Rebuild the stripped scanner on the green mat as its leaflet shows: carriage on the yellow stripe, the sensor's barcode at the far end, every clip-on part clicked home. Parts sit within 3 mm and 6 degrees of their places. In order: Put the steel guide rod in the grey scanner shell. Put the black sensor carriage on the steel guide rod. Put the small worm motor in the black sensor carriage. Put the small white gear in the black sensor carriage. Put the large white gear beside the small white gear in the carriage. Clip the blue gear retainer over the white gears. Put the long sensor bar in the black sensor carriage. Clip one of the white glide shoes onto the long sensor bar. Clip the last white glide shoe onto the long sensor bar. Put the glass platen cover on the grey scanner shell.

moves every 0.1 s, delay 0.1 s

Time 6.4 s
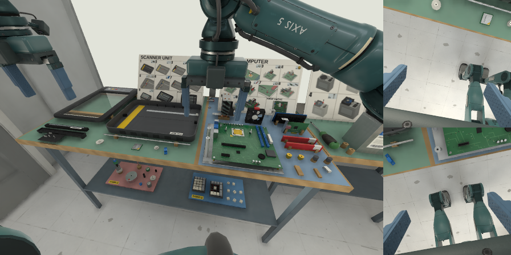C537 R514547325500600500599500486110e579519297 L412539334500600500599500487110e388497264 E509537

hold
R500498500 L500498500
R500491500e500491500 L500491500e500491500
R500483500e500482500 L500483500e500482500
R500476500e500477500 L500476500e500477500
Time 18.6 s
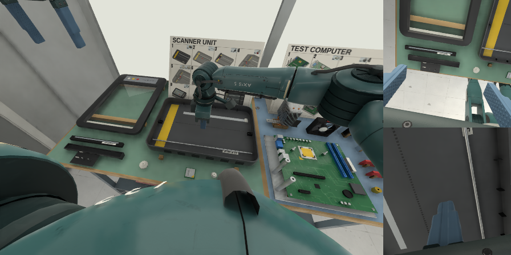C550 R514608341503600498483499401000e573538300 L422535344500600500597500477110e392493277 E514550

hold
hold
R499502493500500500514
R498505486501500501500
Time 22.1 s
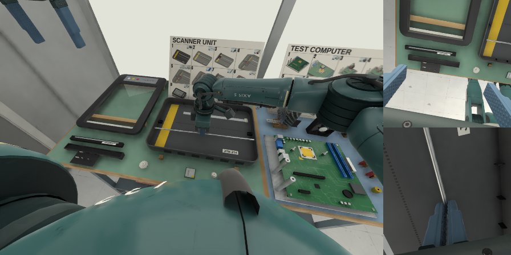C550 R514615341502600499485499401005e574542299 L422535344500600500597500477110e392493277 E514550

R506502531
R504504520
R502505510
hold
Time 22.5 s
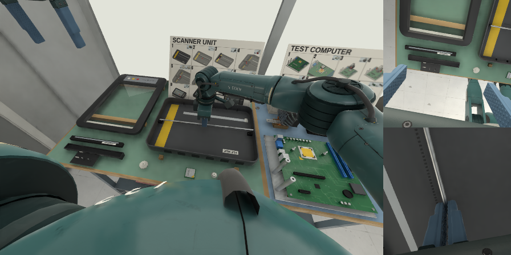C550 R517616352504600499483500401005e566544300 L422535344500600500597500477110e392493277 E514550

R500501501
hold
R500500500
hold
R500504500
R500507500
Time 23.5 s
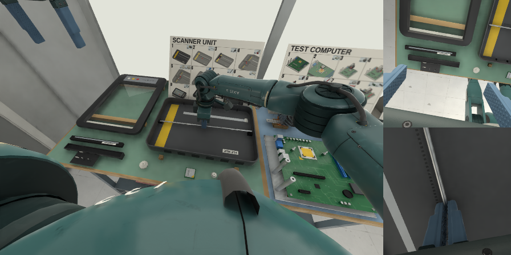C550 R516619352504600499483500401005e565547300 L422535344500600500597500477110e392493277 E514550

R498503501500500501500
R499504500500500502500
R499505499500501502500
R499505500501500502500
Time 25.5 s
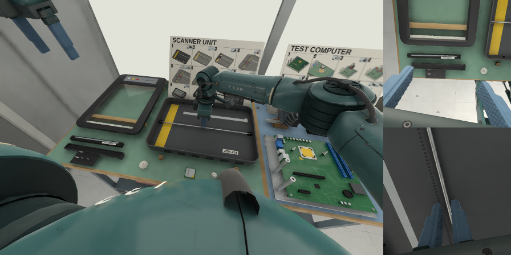C550 R516613352501600500483500401013e567543300 L417543343502600506592500462088e384502273 E514550

R500466500 L483529494505518497460
R501472500 L487524495504515498464
R502472500 L488525495504515497500e502588515
R506469496 L485531494504518495500e508578505
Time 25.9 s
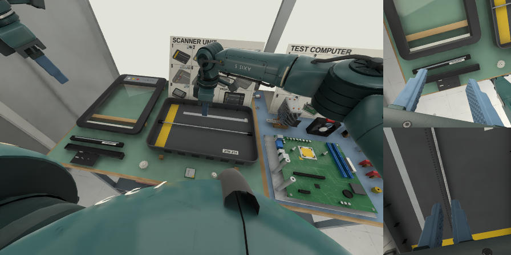C550 R516597352501600500483500401013e569535300 L410556340510599513578500438052e374534272 E514550

R513465491 L479538491504521495500e507562487
R525471484 L476541489505524494500e506547478
R537486476 L474543488505526493500e503533470
R546496471 L473547487504528491500e500519467
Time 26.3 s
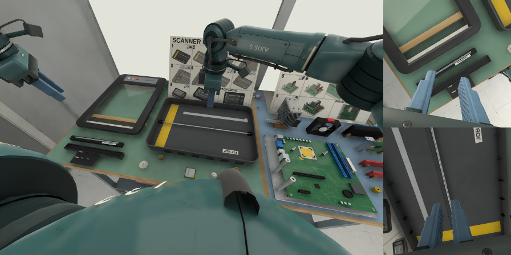C550 R521584349501600500483501401013e577528298 L403570337523596515556500417034e378562269 E514550

R547499469 L474546487504529491500e496504471
R548499469 L474546487503529490500e494493477
R548500469 L474546486502529490500e492484486
R547500469 L476546487501527491500e493481497
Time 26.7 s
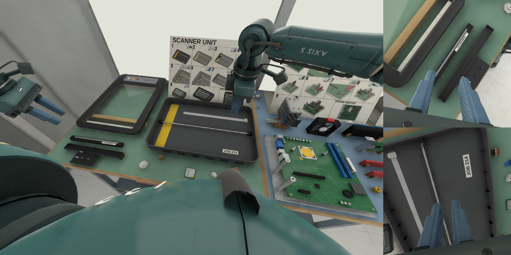C550 R541583337501600501483501401013e599525289 L392590331542591507518499402034e377566257 E514550

R547500469 L479547489500524492500
R548499469e539498461 L484541492500517495500
R548500470 L491530496
R548500469 L497519499
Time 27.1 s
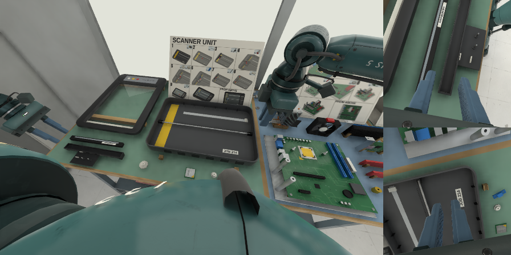C550 R560582324501600501483501401013e617525274 L383609326552585491484499401034e375560259 E514550

R547499469 L500508500
R547499469 L500502500
R547499470 L500500500500500500500
R547499470
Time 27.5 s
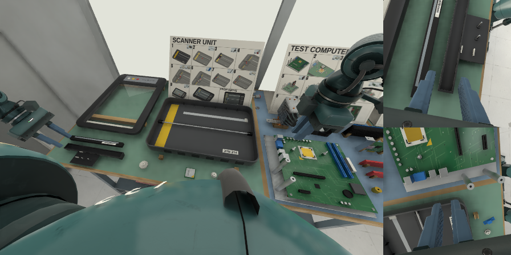C550 R581582311500600500483500401013e630527254 L383614326552585491483500401034e375561259 E514550

R548499469
R547499469
R547499470
R540499475
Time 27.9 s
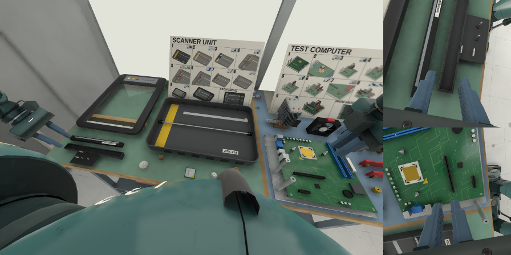C550 R601581298500600500483500401013e637532232 L383614326552585491483500401034e375561259 E514550

R531499480
R518500487
R508500494
hold
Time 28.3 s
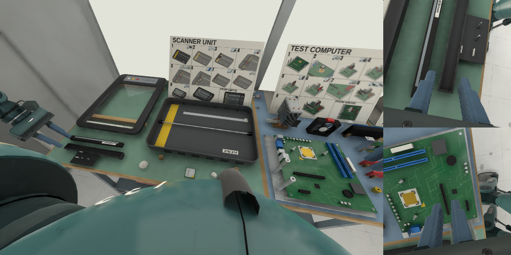C550 R614581289500600500483500401013e638535218 L383614326552585491483500401034e375561259 E514550

R500500501
hold
hold
L501506498
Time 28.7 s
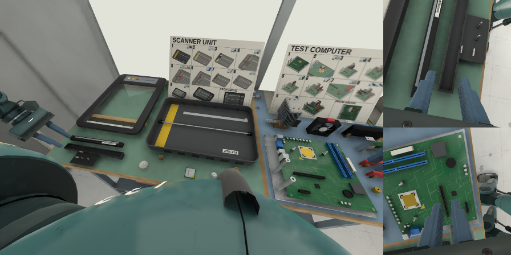C550 R614581289500600500483500401013e638535218 L383614326552585491483500401034e375561259 E514550

L502512497
L501517497
L500518499
L500515500
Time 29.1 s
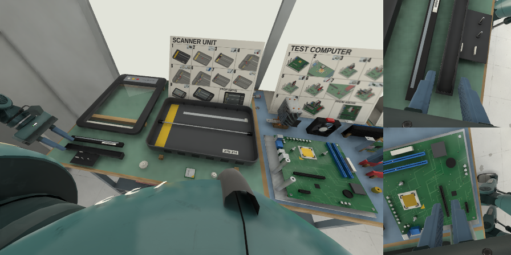C550 R614581289500600500483500401013e638535218 L383619325552585490483499401034e376562259 E514550

L501510500
hold
hold
hold
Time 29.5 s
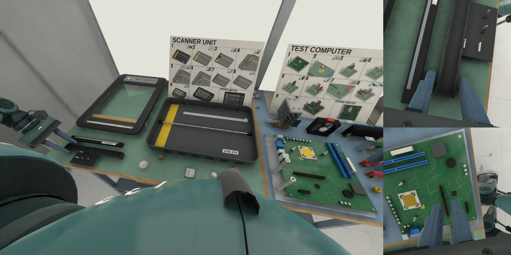C550 R614581289500600500483500401013e638535218 L383623325552585491483500402034e376564259 E514550

L500500500500500500466
hold
hold
hold
hold
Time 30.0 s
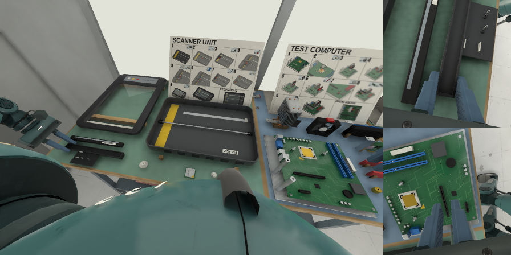C550 R614581289500600500483500401013e638535218 L383623325552585490483500402024e376564259 E514550

hold
L500489500
L500478500
L503466500
L510461501500499500500e497492495
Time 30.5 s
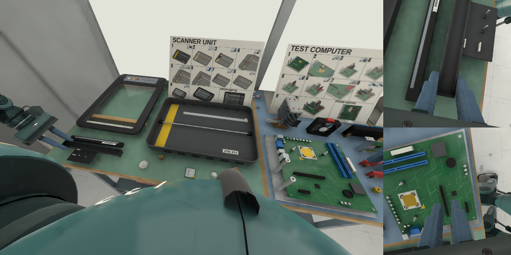C550 R614581289500600500483500401013e638535218 L383617325552585491483500401024e376563258 E514550

L523463503500493501500
L536470505500486503500
L546481506500481504500
L551488507499480503500
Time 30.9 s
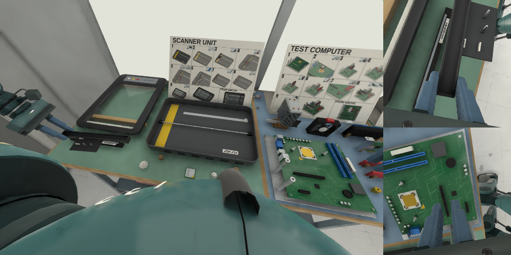C550 R614581289500600500483500401013e638535218 L394603327549587499497500400024e376563254 E514550

L554492508499480503500
L554492508499480504500e499498501
L554492508499480504500e497492508
L553492507499480503500e496485515
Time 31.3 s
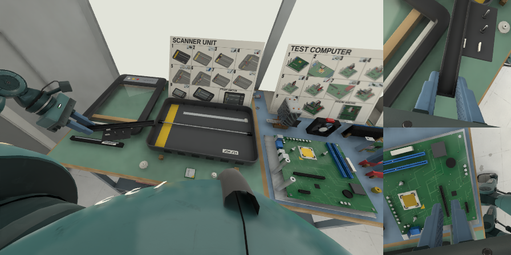C550 R614581289500600500483500401013e638535218 L416599330542590511526500403024e376565252 E514550

L554492508498479503500
L553492508498479503500
L548493507498482503500
L542494506498484503500
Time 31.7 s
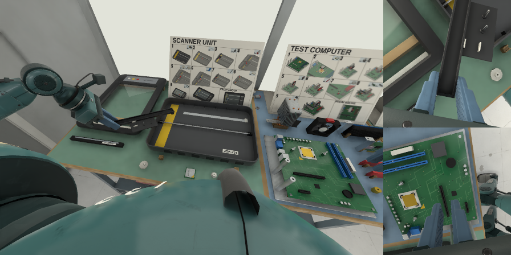C550 R614581289500600500483500401013e638535218 L439596333532593520553500415024e374554262 E514550

L539493506498484503500e515418548
L543493506498483502500e530422552
L548493506497482502500e543434555
L552493506497481502500e555444555
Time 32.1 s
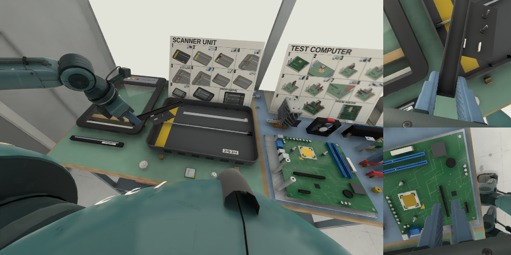C550 R614581289501600500483500401013e638535218 L456593336522595524572501430024e380523282 E514550

L553492506496480502500e562455549
L554492506496479502500e565464542
L554491506496480502500e565474535
L553492506497480501500e559489530
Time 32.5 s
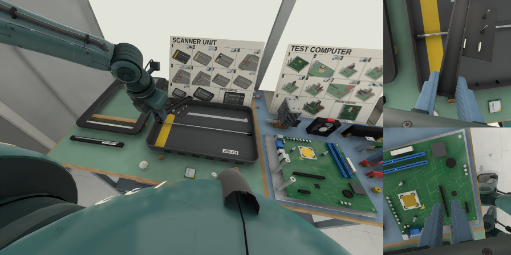C550 R614581289501600500483500401013e638535218 L478589338511597523589501454024e405503303 E514550

L550492505497481501500e547507528
L542494504497485501500e530526527
L530495503498490500500e514537523
L515498502499494499500e504528513
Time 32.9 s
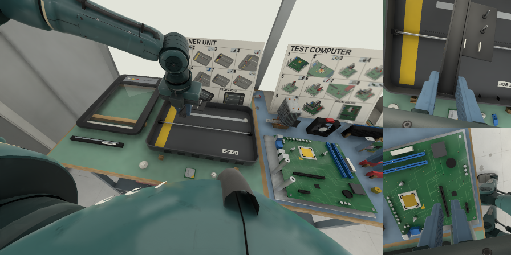C550 R614581289500600500483500401013e638535218 L497586340504598521597501477024e425504316 E514550

L504499501
hold
hold
hold
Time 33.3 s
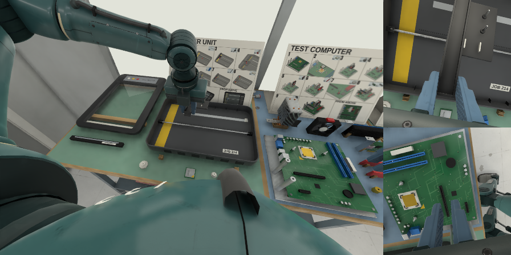C550 R614581289500600500483500401013e638535218 L499586340504598520598500481024e426511319 E514550

B500497498
B501491496
B502485493
B502479491
B503474489
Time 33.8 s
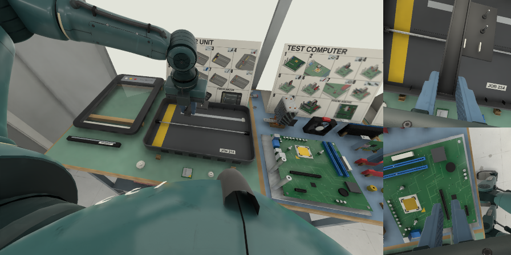C550 R614581289501600500483500401013e638535218 L499586340504598520598500481024e426511319 E514550

B503470487
B503467485
B503465484
B504463483
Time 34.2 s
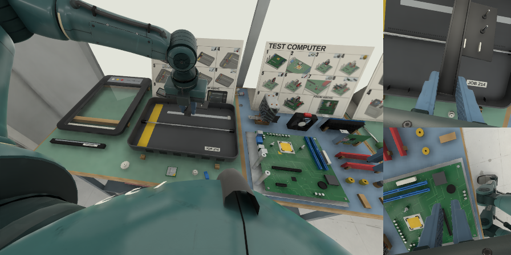C550 R614581289500600500483500401013e638535218 L499586340504598520598500481024e426511319 E514550

B504463483
B504464483
B503465484
B503468485
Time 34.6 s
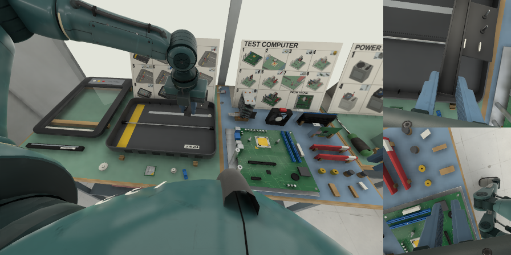C550 R614581289500600500483500401013e638535218 L499586340504598520598500481024e426511319 E514550

B503472487
B503476489
B502481492
B501487494
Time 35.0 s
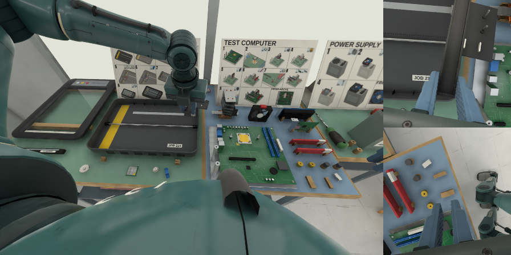C550 R614581289500600500483500401013e638535218 L499586340504598520598500481024e426511319 E514550

B500493497
hold
hold
hold
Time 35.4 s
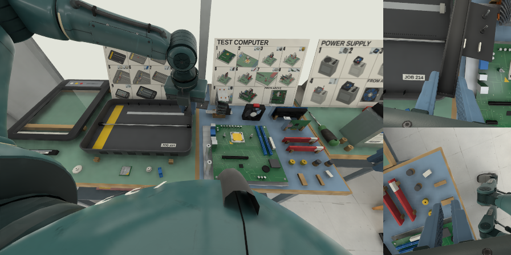C550 R614581289500600500483500401013e638535218 L499586340504598520598500481024e426511319 E514550

hold
hold
L490503498502503500500e491495495
L478506496504506499500e479492489
